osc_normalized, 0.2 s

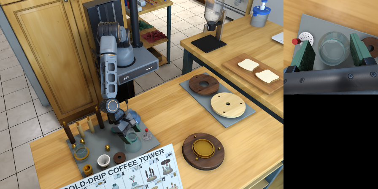R 599 -224 963, 50 28 -82, 48 -88 0, 69. Base. Camera 1201 -455 1837, -65 32 -69, 50 86 -7

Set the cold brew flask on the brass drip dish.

[-0.002, 0.001, -0.034, 0.000, 0.000, 0.000, -0.47, 0.000, 0.000, 0.000]
